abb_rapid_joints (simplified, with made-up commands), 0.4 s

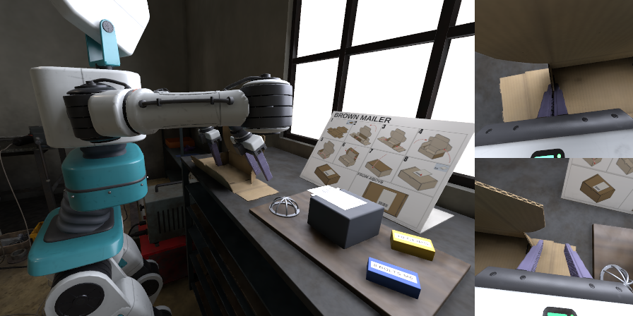R joints 95 40 -98 117 61 -77 79, 514 -135 51, 50 2 -86, 4 -100 0, 55. L joints 93 41 -98 116 71 -80 80, 471 150 18, 31 1 -95, 4 -100 0, 3. Torso joints 342. Base. Camera 69 -731 324, 48 83 -28, 87 -49 1
T_ROB_R: MoveAbsJ [94.8,40.3,-97.9,117.2,61.5,-76.9,79.5], v10, fine, tool0;
T_ROB_R: g_MoveTo 55.3;
T_ROB_L: MoveAbsJ [92.7,41.1,-97.8,116.2,71.3,-80.2,79.9], v10, fine, tool0;
T_ROB_L: g_MoveTo 2.6;
Set_torso [341.7];
Set_base [0.0,0.0,0.0];

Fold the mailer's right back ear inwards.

T_ROB_R: MoveAbsJ [95.2,27.3,-95.2,106.9,74.4,-82.1,79.2], v200, fine, tool0;
T_ROB_R: g_MoveTo 55.4;
T_ROB_L: MoveAbsJ [91.2,40.6,-98.8,114.7,70.7,-78.7,79.1], v30, fine, tool0;
T_ROB_L: g_MoveTo 3.5;
Set_torso [340.5];
Set_base [0.1,0.0,0.0];
